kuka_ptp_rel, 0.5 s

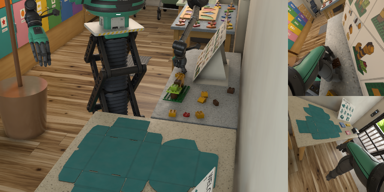R joints 8 141 -50 128 38 5 83, 330 -461 266, 0 0 -100, 100 0 0, 96, tips 15 -12 123, 21 106 124, 4 106 125, -13 107 122, -28 104 102. L joints 5 71 -58 119 50 -94 -148, 134 367 -4, 8 16 -98, 92 -40 1, 27, tips 16 -18 106, 16 -76 107, 6 -44 74, -10 -40 66, -21 -39 60. Torso joints 336. Base. Camera 1891 -763 843, -81 40 -44, 44 90 2

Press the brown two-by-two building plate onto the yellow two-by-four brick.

R: PTP_REL {A1 0.01, A2 0.05, A3 0.02, A4 0.04, A5 0.01, A6 -0.01, A7 0.02}
L: PTP_REL {A1 -0.05, A2 0.09, A3 -0.01, A4 0.07, A5 0.00, A6 0.07, A7 0.03}
L: GRIP(20.4)
L: SET_thumb({thumb_x 1.1, thumb_y -5.2, thumb_z 0.1})
L: SET_index({index_x 1.3, index_y 4.0, index_z -0.6})
